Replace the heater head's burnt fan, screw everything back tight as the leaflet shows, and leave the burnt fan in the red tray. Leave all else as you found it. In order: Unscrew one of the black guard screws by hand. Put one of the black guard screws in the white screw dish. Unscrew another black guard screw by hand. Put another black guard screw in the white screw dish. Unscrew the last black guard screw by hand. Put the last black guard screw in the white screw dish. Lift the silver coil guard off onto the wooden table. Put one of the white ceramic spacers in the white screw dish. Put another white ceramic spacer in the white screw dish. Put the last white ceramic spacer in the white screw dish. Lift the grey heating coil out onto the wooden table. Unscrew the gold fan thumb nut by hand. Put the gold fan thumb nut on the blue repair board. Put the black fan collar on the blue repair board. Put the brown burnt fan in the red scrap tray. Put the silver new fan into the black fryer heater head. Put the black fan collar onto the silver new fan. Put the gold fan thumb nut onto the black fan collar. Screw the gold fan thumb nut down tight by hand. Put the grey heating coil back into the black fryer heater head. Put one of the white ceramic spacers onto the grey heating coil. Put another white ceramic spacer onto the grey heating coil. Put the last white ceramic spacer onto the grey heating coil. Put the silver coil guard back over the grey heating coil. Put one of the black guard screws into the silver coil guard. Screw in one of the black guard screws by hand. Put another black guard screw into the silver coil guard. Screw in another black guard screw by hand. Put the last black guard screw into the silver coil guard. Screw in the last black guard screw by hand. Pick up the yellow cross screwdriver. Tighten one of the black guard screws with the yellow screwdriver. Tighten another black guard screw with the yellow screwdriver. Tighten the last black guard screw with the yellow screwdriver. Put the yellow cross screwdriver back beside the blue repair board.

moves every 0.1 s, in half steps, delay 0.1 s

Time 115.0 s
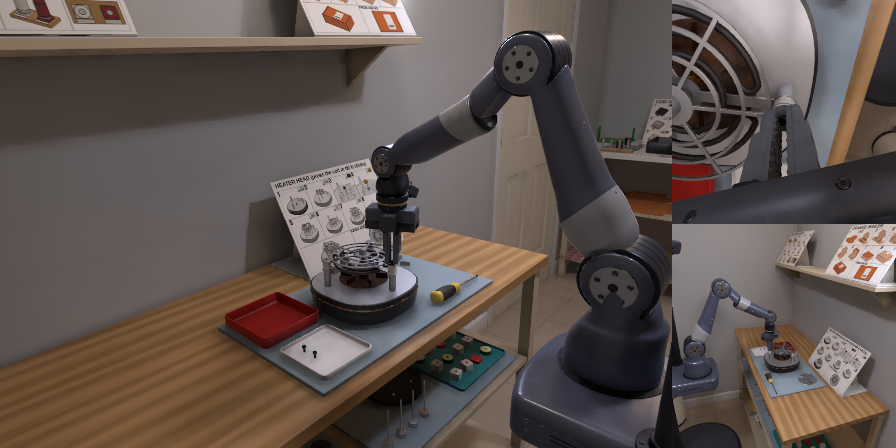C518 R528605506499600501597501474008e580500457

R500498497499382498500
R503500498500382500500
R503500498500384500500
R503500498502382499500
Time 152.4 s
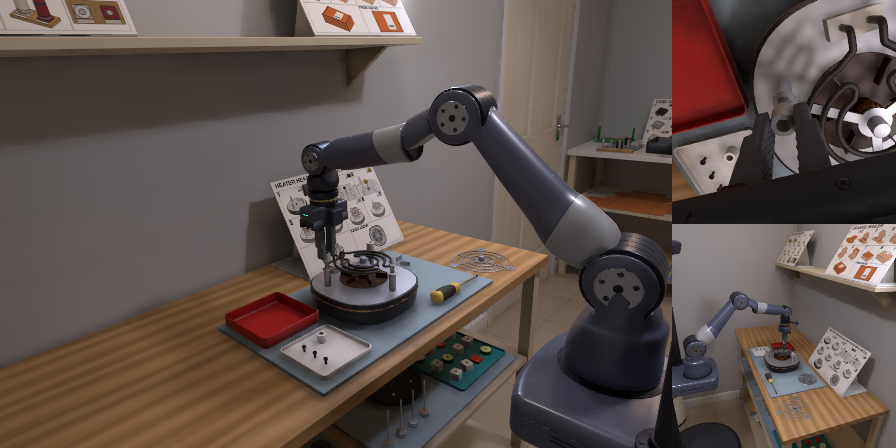C518 R490603515500600500571500571019e556520468

R505490454
R505510439
R504530425
R505546416
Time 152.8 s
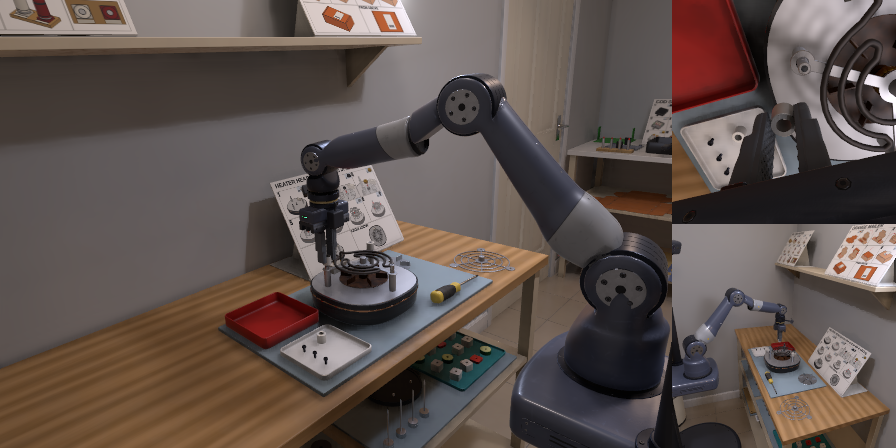C518 R491603504500600500570500571019e558515462

R507554412
R507556415
R506556418
R507556422
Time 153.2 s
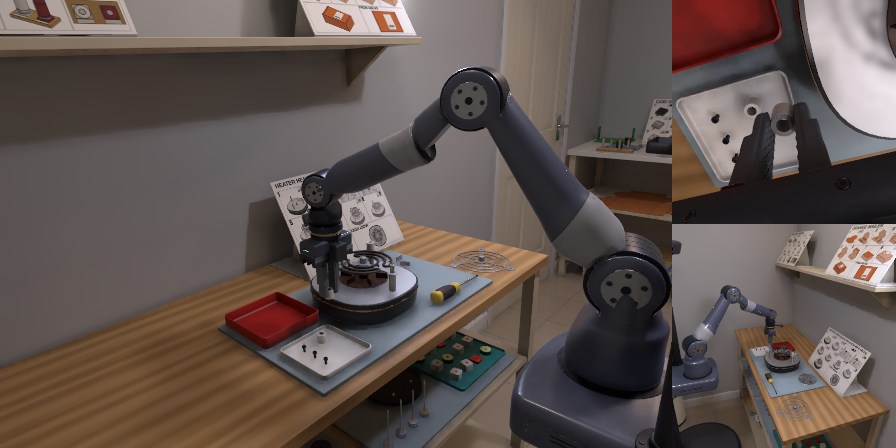C518 R492615485500600500571500571019e557512455

R507550435
R504542449
R504532465
R503522480
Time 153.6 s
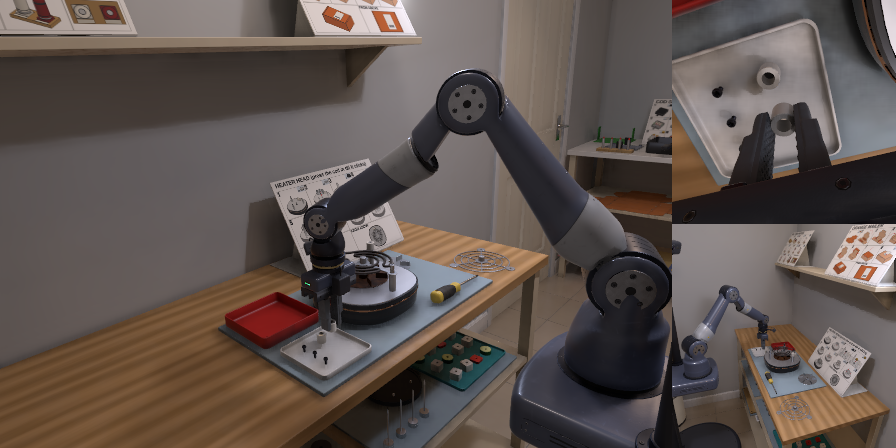C518 R493626472500600500571500571019e554513449

hold
hold
hold
hold
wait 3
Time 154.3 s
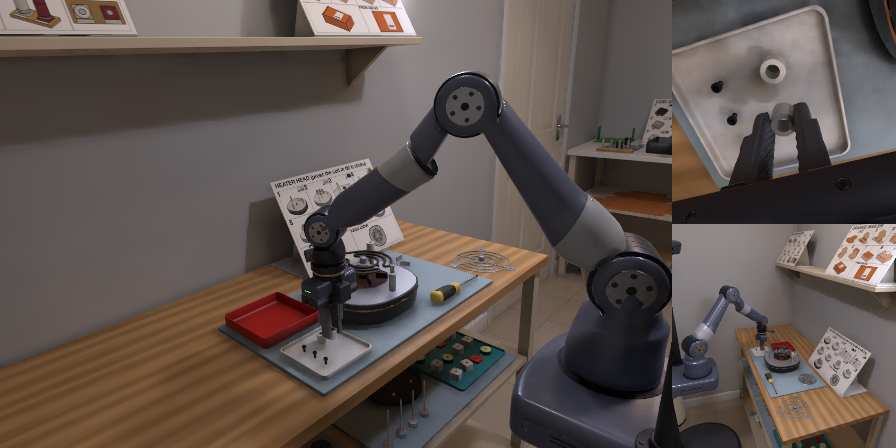C518 R493628470500600500571500571019e553513449

R501500502
R501504502
R503508500
R503510500
R503510500
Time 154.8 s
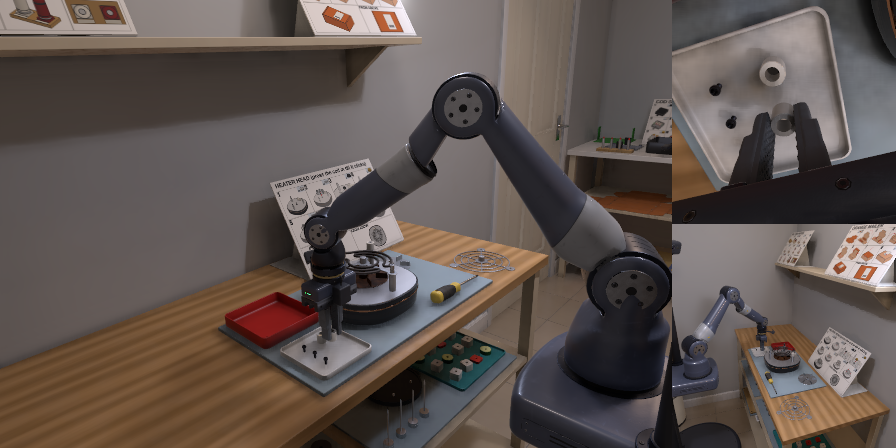C518 R493630471500600500571500571019e552514449

R501508502
R503508500
R503508500
R503508500
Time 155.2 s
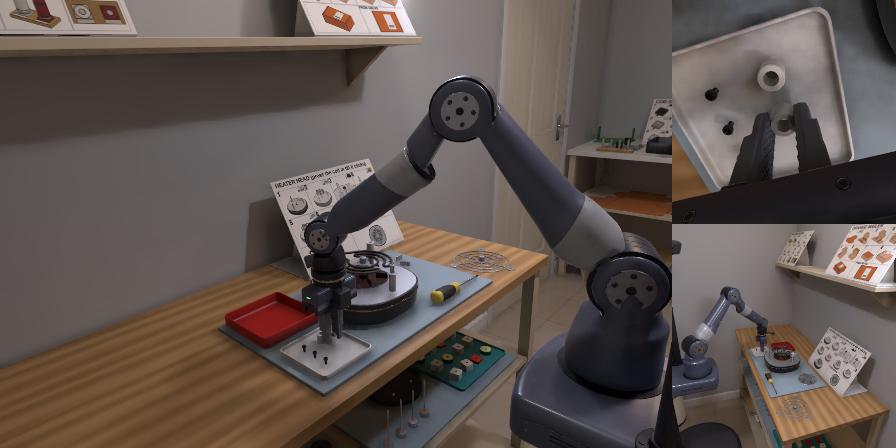C518 R493632471500600500571500571019e551515449

R503508500
R503508500
R503508500
R502506499
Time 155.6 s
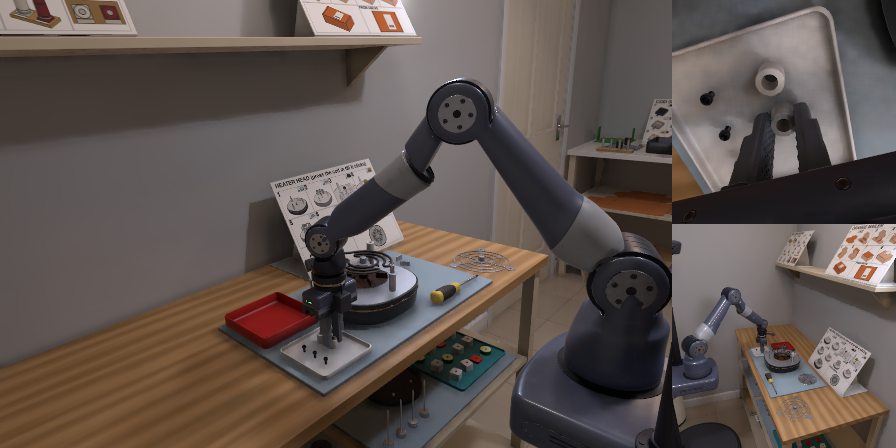C518 R493634471500600500571500571019e550516450

R503498500
hold
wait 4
R502498499500500500511
hold
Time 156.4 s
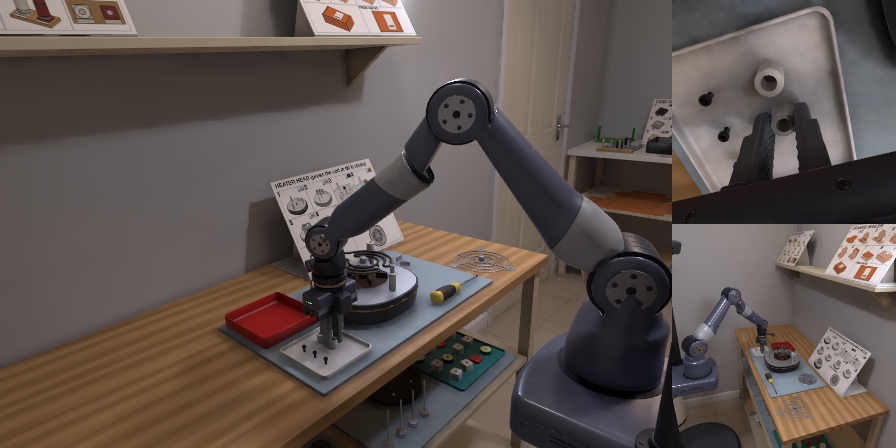C518 R493634471500600500571500571019e550516450

hold
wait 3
R501492502
R501484502
R504472502
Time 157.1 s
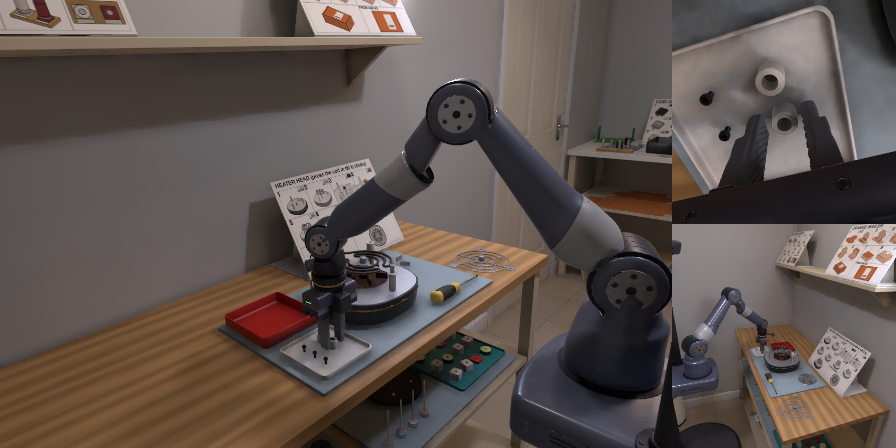C518 R493634471500600500571500571030e550516450

R506462505
R509450518
R513444530
R519438548
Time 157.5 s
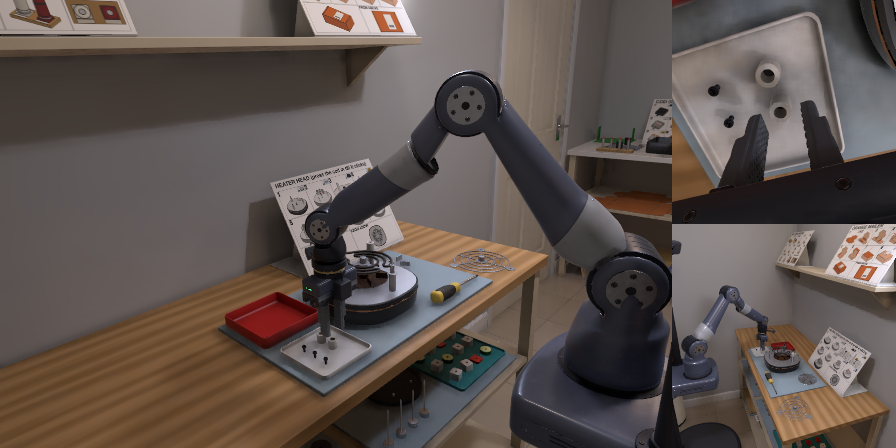C518 R493626473500600500571500571030e554513450

R524438562
R528442571
R530446580
R532454586
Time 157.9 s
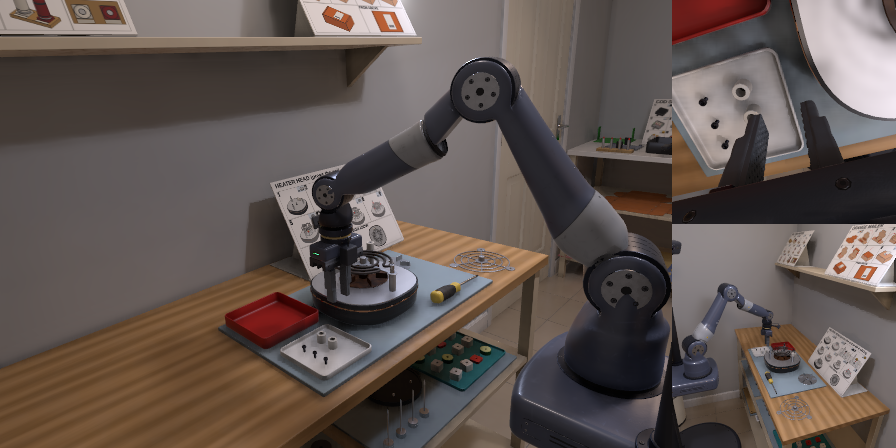C518 R498613486500600500570500571030e562508453

R534462589
R537470592
R536478595
R535482596503502500500
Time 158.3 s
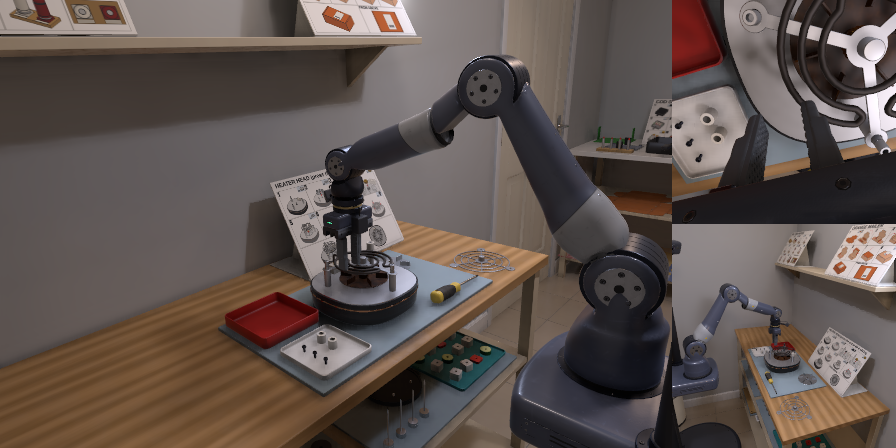C518 R505604505500600499570501571030e566508461

R536484598
R536484595502500499500
R535486594
R530488580
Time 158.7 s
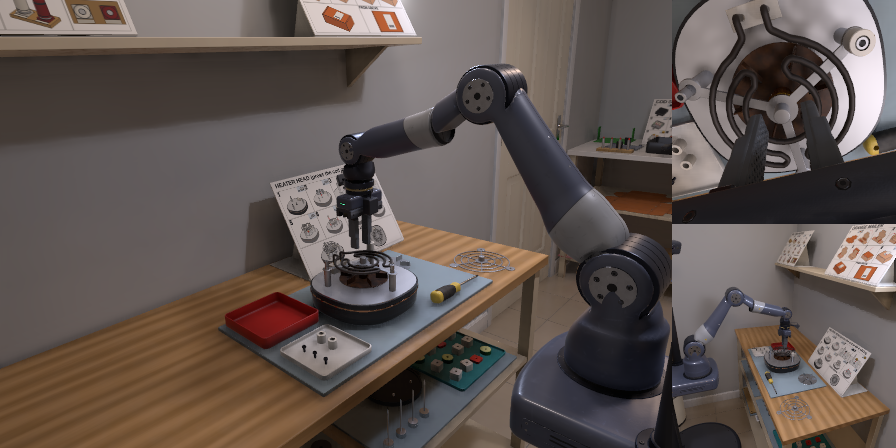C518 R512601527500600500571500570030e568512470

R526490565
R519490546
R513494530
R507496512
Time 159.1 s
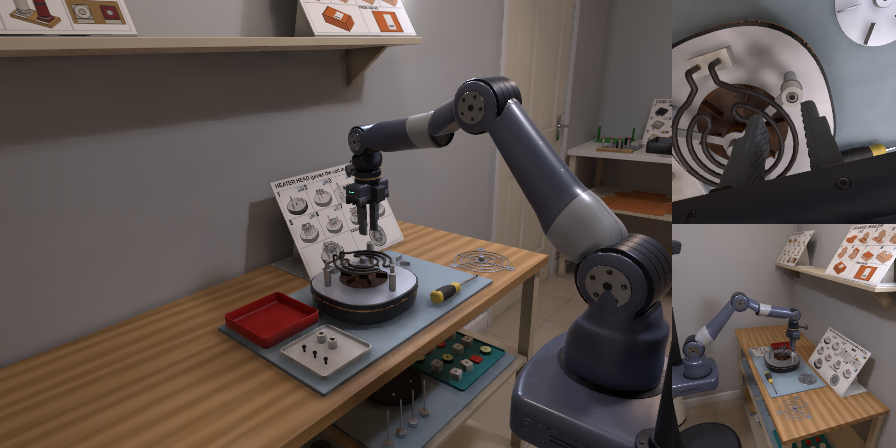C518 R517599542500600500571500571030e569518479

hold
hold
hold
hold
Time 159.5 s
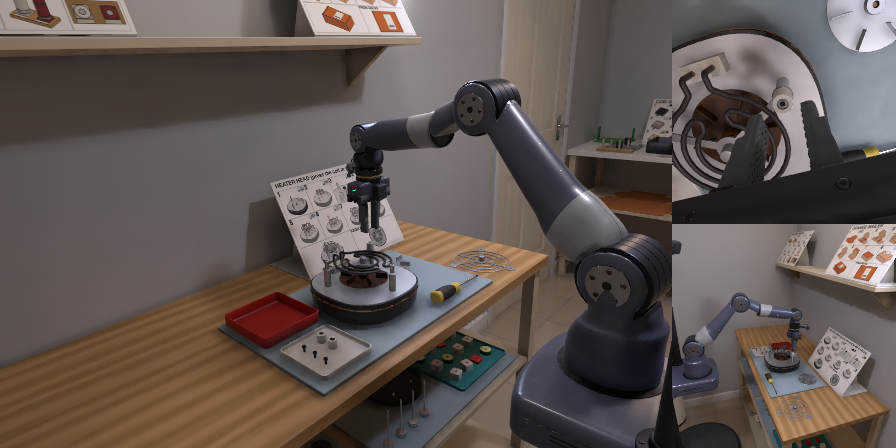C518 R518598544500600500571500571030e569518479

hold
hold
R500498497
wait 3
R503506498
R503514498
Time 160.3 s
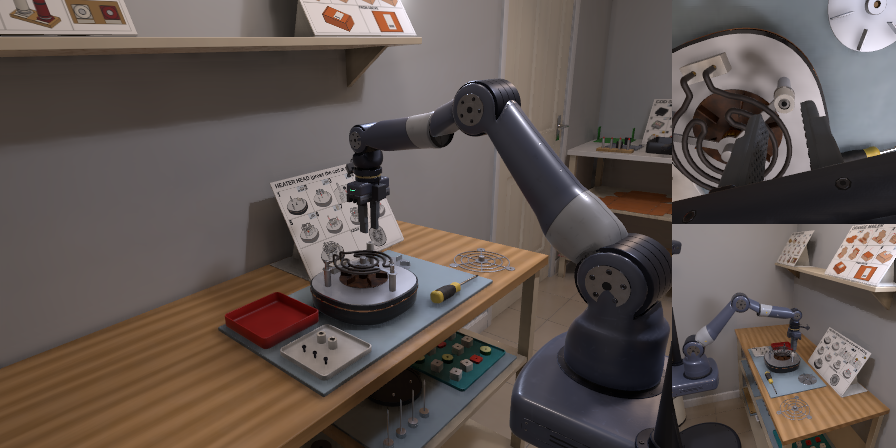C518 R517598543500600500571500571030e569518479

R503522498
R503530498
R503532498
R503530500
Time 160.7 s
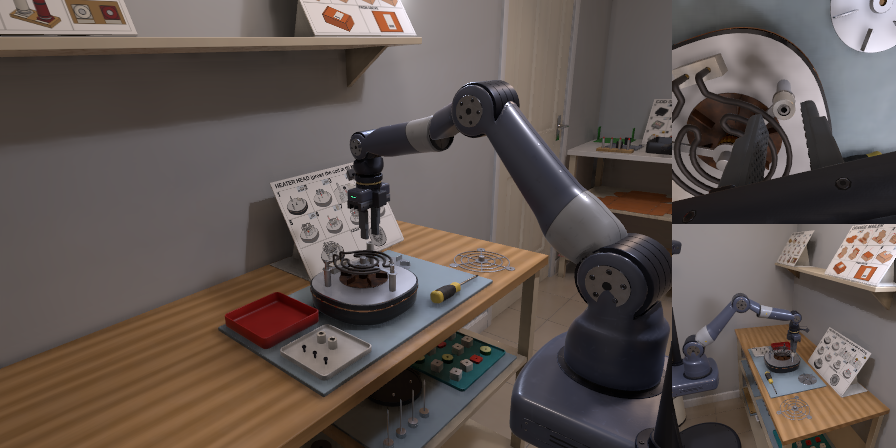C518 R518603543500600500571500571030e569519480

R503522500
R503514498
hold
R502500499
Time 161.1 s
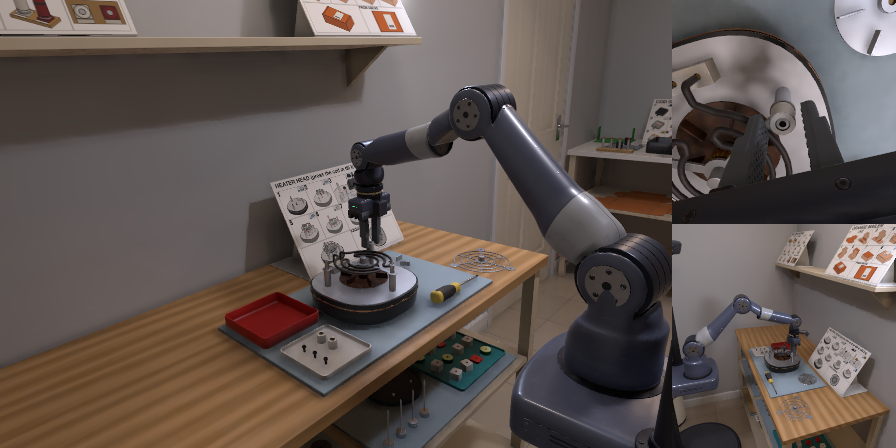C518 R518609543500600500571500571030e568520481

hold
R500498500500500500470
R502498499
hold
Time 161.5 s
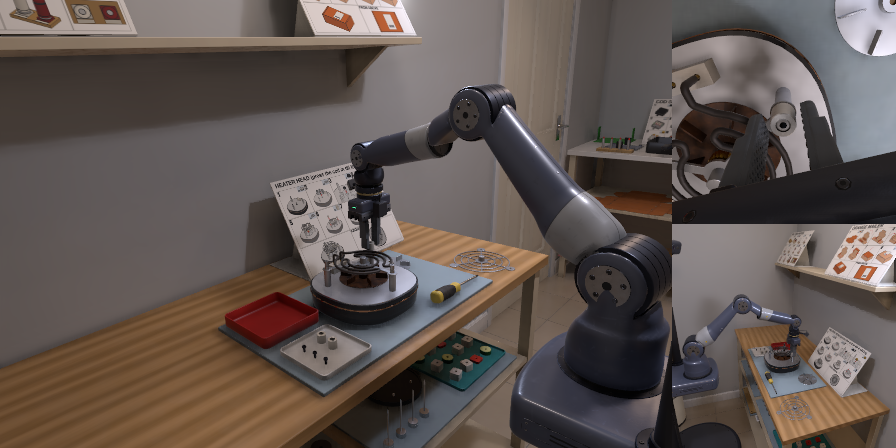C518 R518609543500600500571500571024e568521481

hold
hold
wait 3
R502492499
R502484499
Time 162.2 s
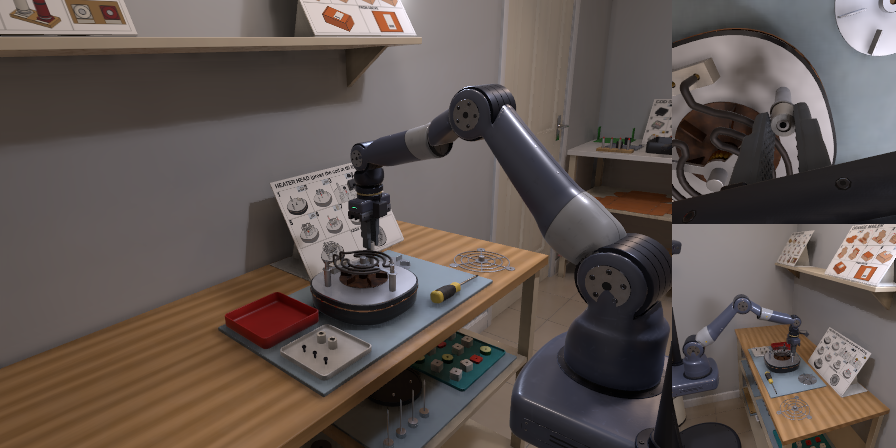C518 R518609543500600500571500571019e568521481

R502472499
R501464494
R498462484
R496466471
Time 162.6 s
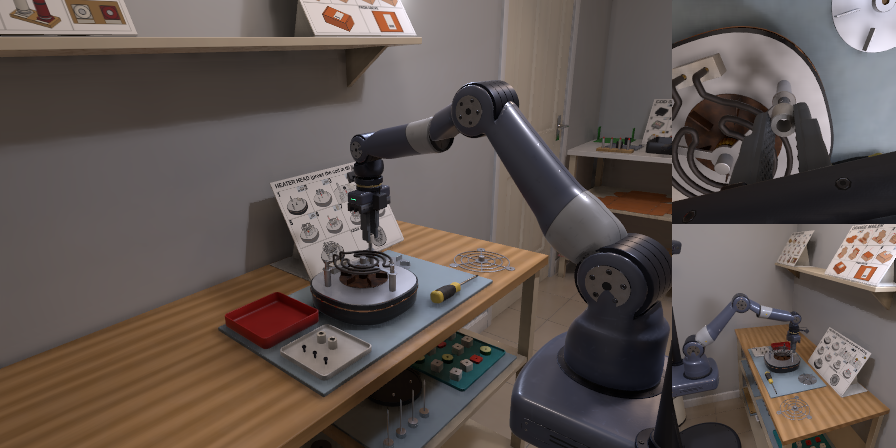C518 R518603542500600500571500571019e569519480

R491476452
R485488434
R479500416
R478510407
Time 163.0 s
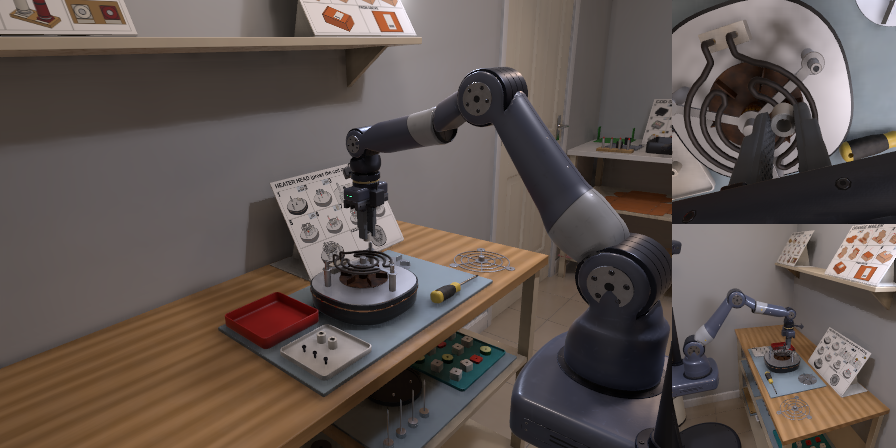C518 R515599530500600501571499571019e570513473

R477514402498500501500
R476514401
R477516400
R479522401
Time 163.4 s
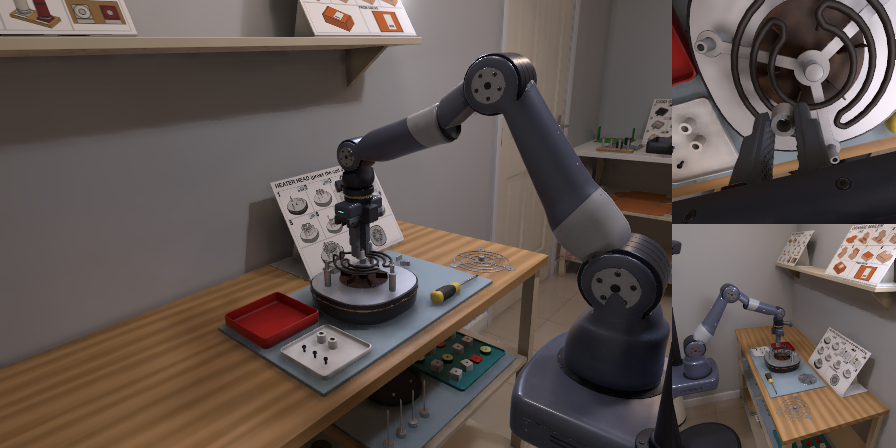C518 R509602509500600500571500570019e569507462

R478530407
R477538410
R479546411
R481550417
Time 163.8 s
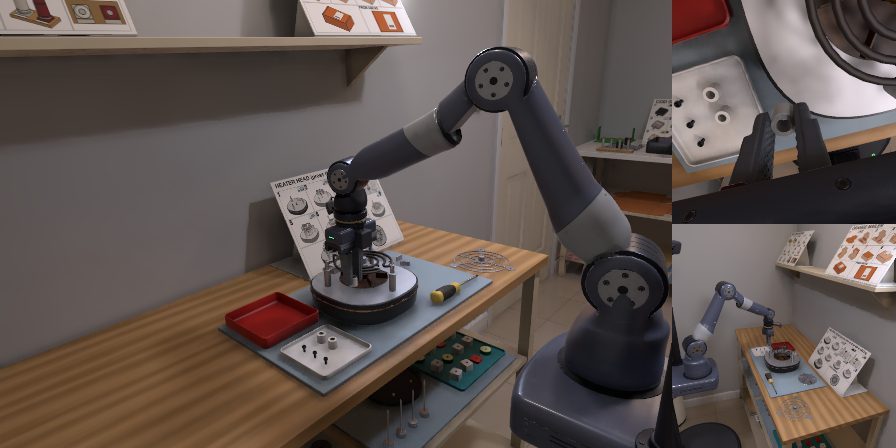C518 R504610488500600501571499570019e567505454

R482556419
R484554425498500501500
R485548436
R490540450
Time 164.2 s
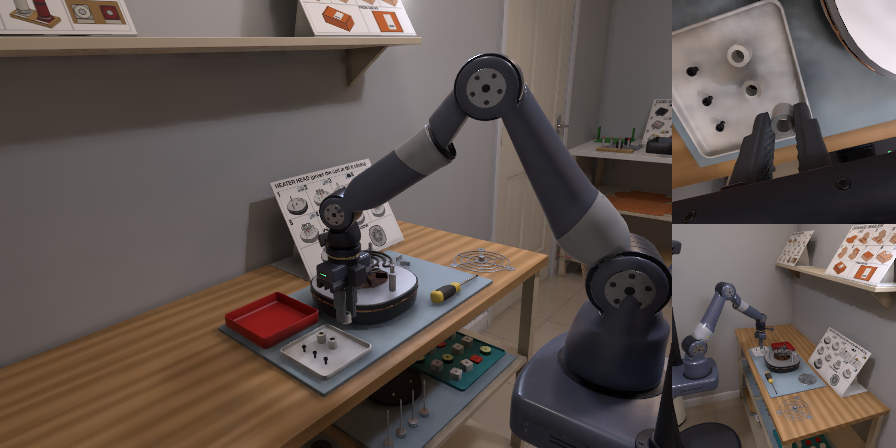C518 R500622471500600500571500570019e561507448

R493530468
R498520481
R500510493
hold
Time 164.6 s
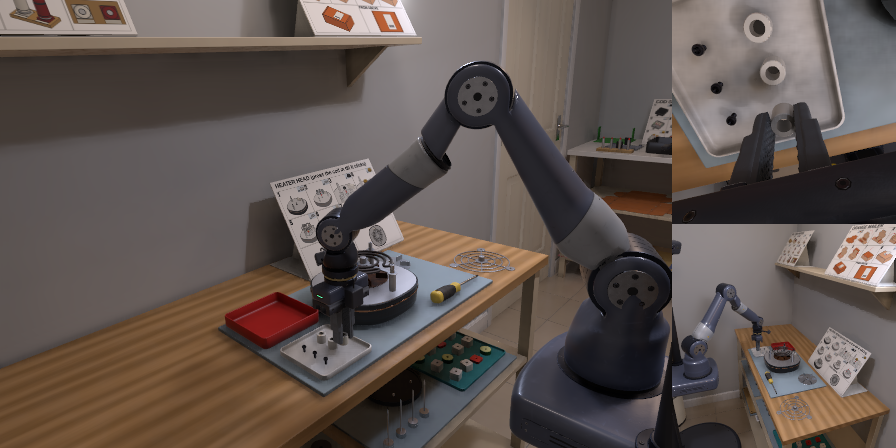C518 R499628465500600500571500570019e556510446

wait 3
R503498500
R504498502
hold
hold
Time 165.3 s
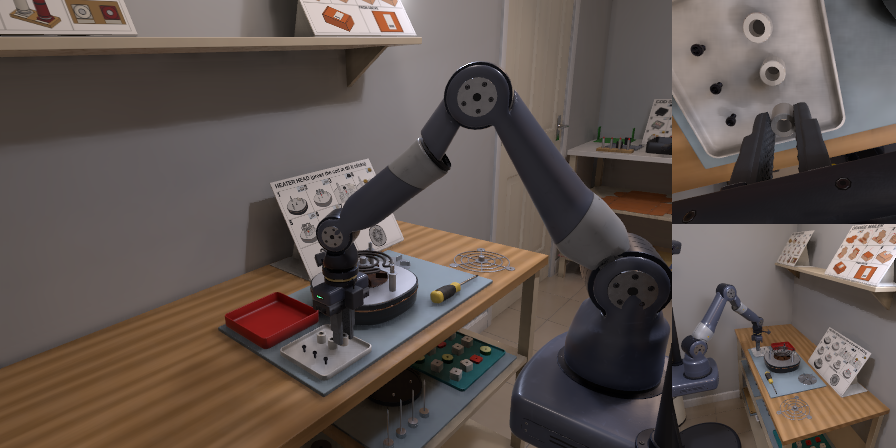C518 R499628465500600500571500570019e556510446

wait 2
R500504500
R500508500
R502508499
R503508500
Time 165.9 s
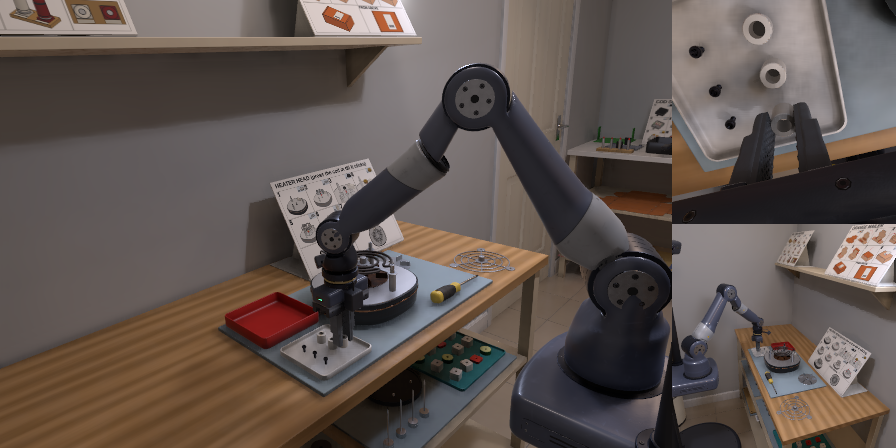C518 R498630465500600500571500570019e555511446

R503510500
R501510502
R500508500
R503508500
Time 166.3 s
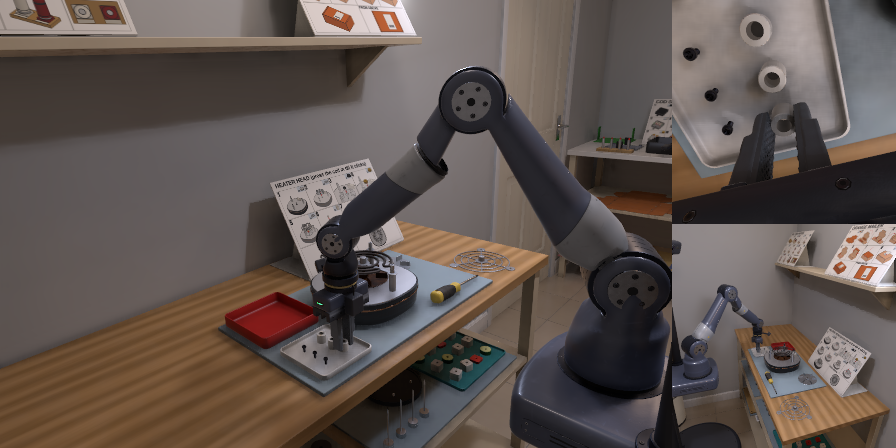C518 R498632465500600500571500570019e554512447

R503508500
R503508500
R502506499
R503504500
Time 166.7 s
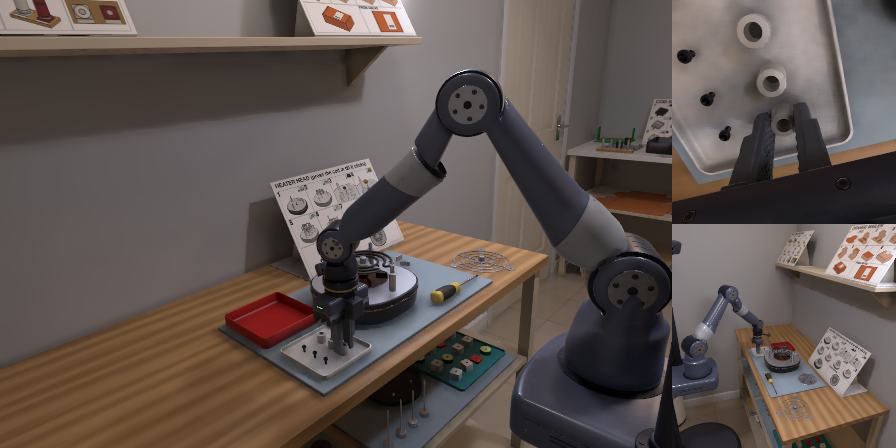C518 R499634465500600500571500570019e553513447

R503498500
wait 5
R500498500500500500511
hold
hold
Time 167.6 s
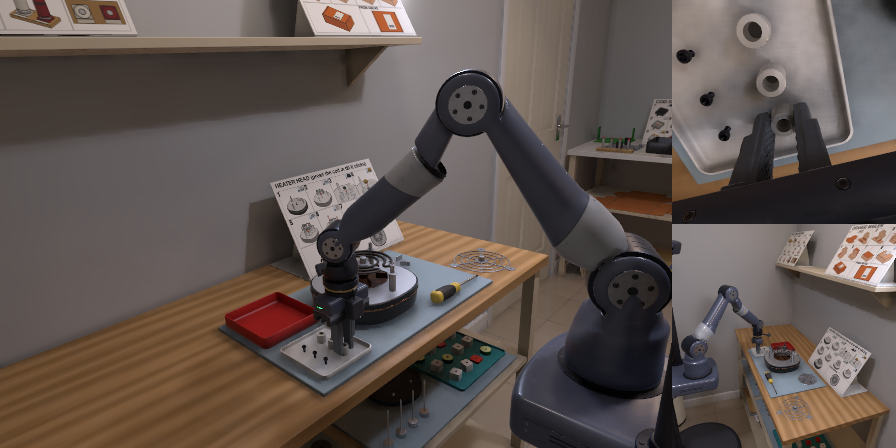C518 R498634465500600500571500570020e553513447

hold
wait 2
R503492500
R503484500
R505472504
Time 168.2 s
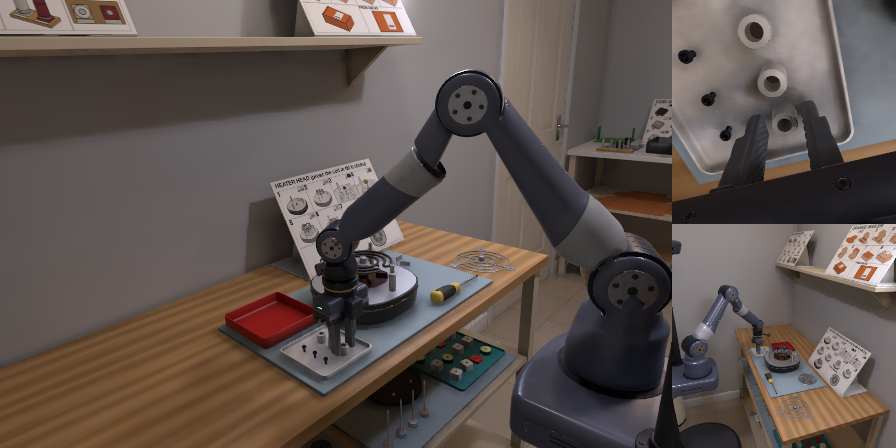C518 R498634465500600500571500570030e553513447

R506462508
R507450522
R512442539
R518440557
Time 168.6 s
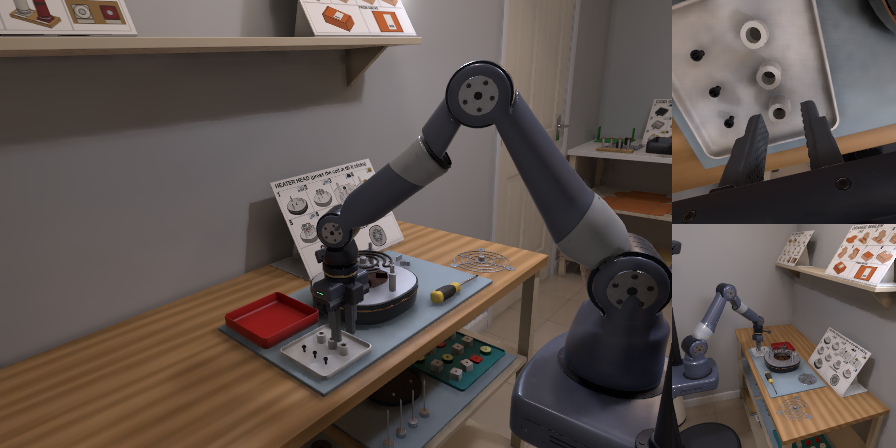C518 R499626467500600500571500570030e558509447

R519440573
R522442583
R523444590
R525450594
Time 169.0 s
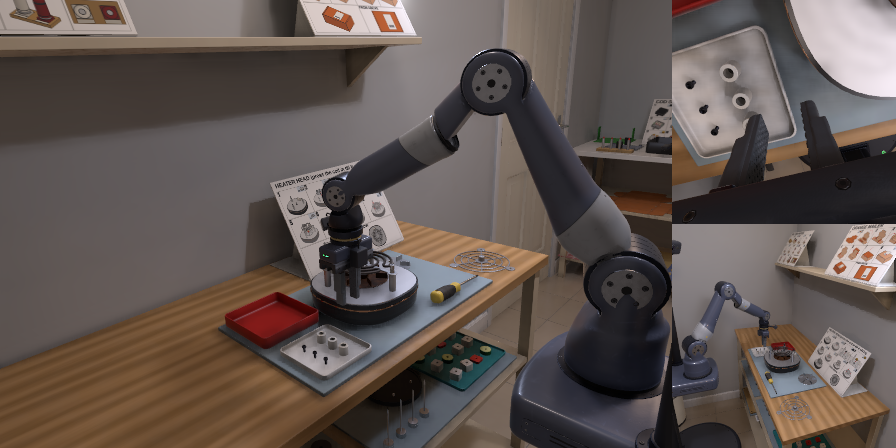C518 R503613482500600500571500570030e565505451

R526458598
R527466600
R526470598
R522476586
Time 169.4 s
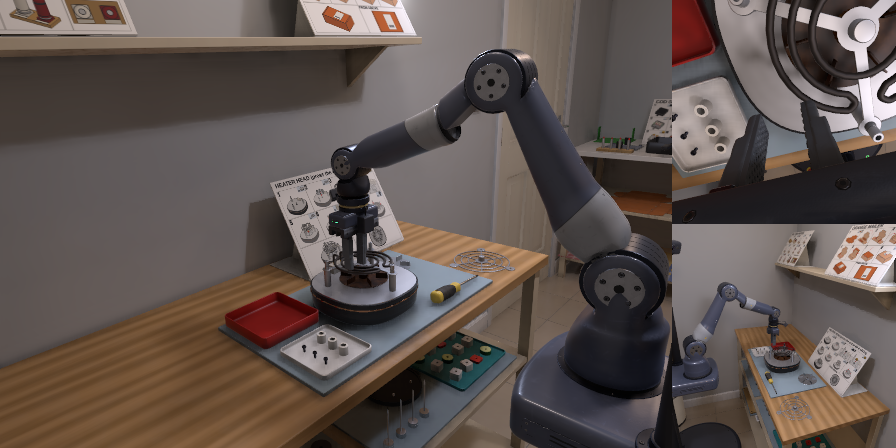C518 R507603504500600499571501571030e569506459

R519482568
R514486549
R508492531
R505496514
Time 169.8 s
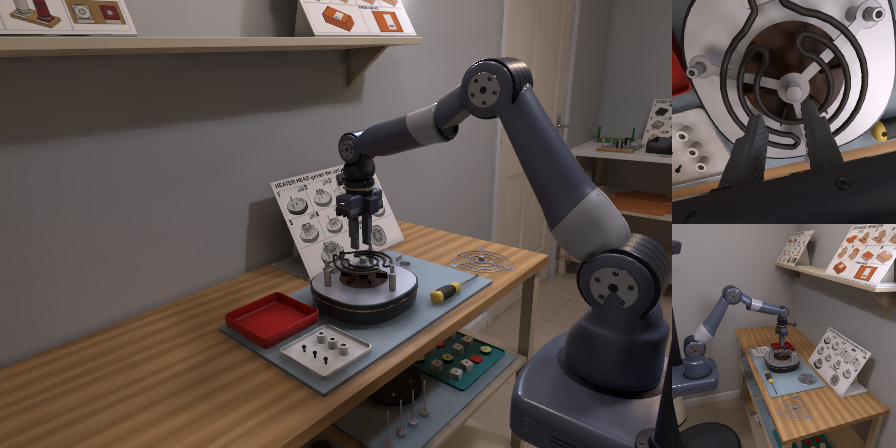C518 R511599520500600499571501570030e569509466

R504498505
hold
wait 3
R502498496
hold
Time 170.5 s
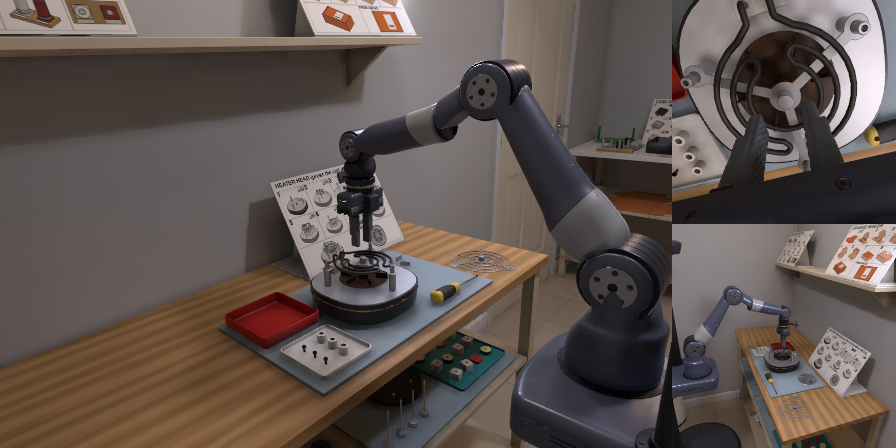C518 R511599522500600500571500570030e569510467

hold
hold
R503506500
R503516500
R504526499
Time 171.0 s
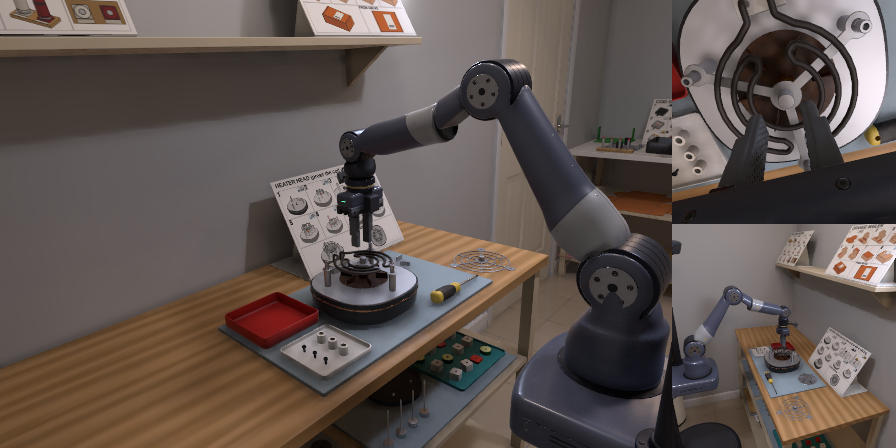C518 R511599521500600500571500570030e569510467

R504534499
R503538500
R502534499
R502526499
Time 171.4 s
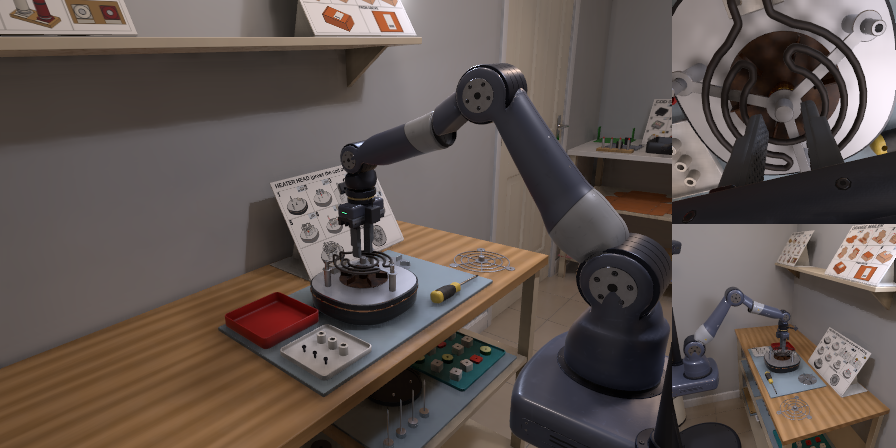C518 R512607521500600500571500570030e568512469

R502516499
hold
R504500499
R503498500501500502470
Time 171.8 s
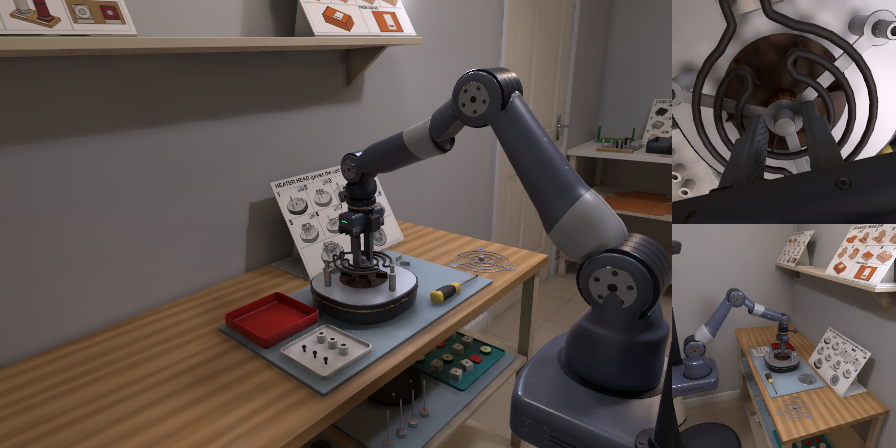C518 R512611521500600500571500570030e567513470

R502498499
hold
hold
hold
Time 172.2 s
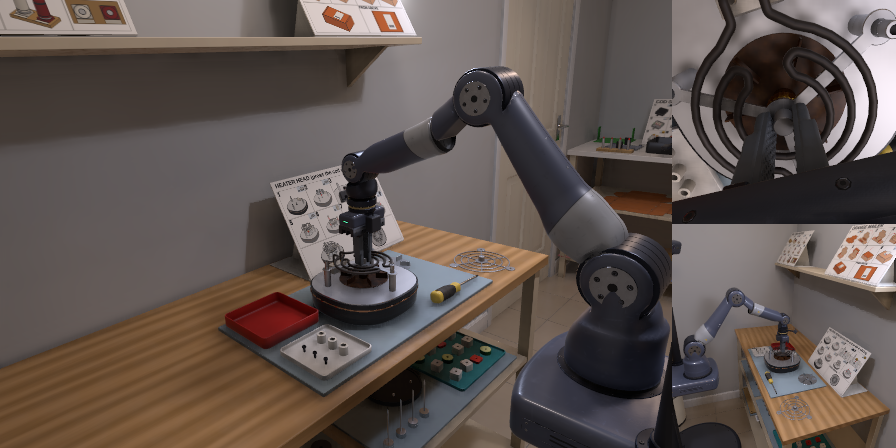C518 R512611521499600500571500570016e567513470

hold
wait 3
R503494500
R503490500
R502488499
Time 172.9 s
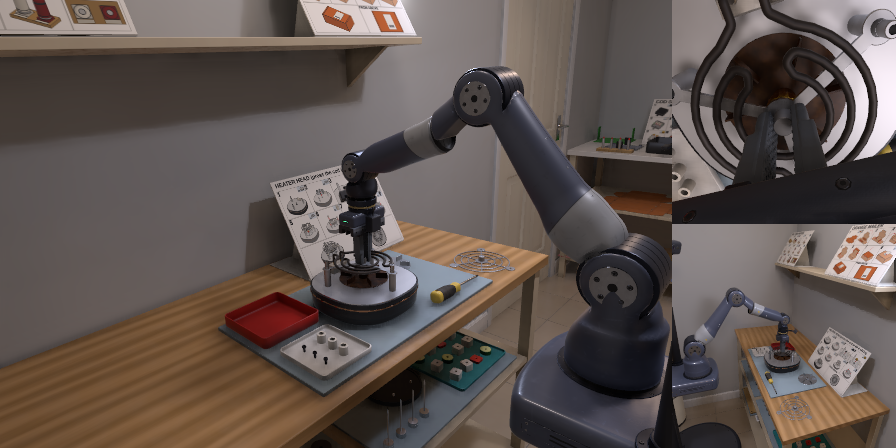C518 R512610521499600500571500570015e567513469

R502490499
R502488499
R502486499
R502488499
